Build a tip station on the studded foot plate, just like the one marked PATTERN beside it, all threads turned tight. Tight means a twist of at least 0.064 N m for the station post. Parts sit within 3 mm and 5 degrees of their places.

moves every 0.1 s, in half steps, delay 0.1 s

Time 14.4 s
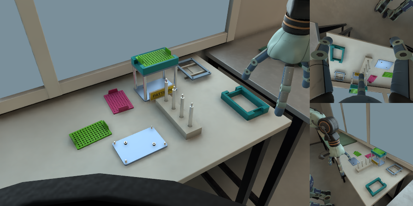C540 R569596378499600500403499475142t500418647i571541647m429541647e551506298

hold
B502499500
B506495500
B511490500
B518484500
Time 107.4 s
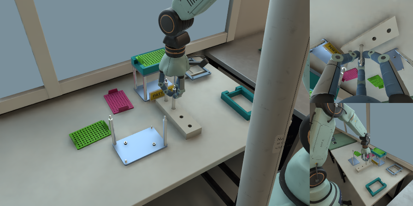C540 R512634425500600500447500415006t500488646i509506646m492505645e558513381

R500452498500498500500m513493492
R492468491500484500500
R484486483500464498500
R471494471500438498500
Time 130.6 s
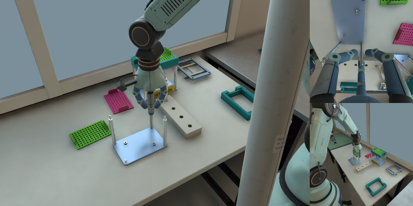C540 R494634406500600500485500599022t500481647i517510646m484509646e550513375

R500500500498386500500
R500500500500384500500
R500500502500384500500
R500500500500384498500
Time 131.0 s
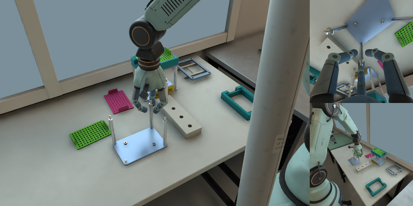C540 R494634406500600500415500553022t500481647i517510646m484509646e551513375

R500500500500386498500
R500500500500386500500
R500500500500386500500
R500500500500386500500
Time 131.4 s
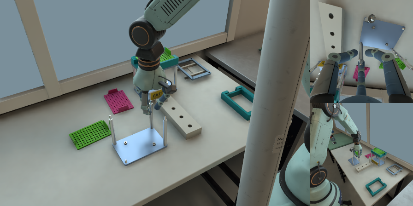C540 R494634406500600500404500471022t500481647i517510646m484509646e550513375

R500500500500384500500
R500500500500384500500
R500500500502384500500
R500500500502386500500
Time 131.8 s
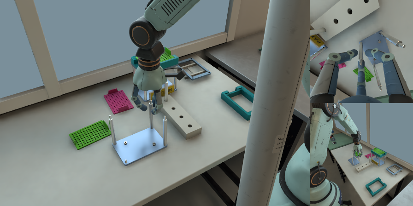C540 R494634406500600500461500408022t500481647i517510646m484509646e551513375

R500500500500386498500
R500500500500386498500
R500500500500386500500
R500500500500396500500
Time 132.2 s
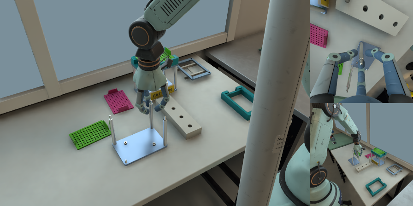C540 R494634406500600500545500411022t500481647i517510646m484509646e550513375

R500500500500432500500
hold
hold
R500500500500500500500
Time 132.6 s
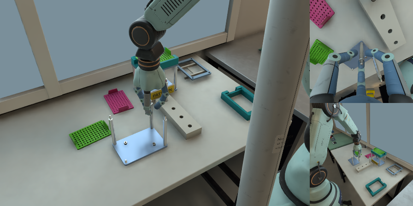C540 R493634406500600500577500436022t500481647i517510646m484509646e550513375

hold
Rt500506500i496498501m504498500
Ri492496501
R500500500500502500500t500506499i496498500m504498500
Rt500504500i495497500m504498500
R500500500500502500500t500501500i498499499
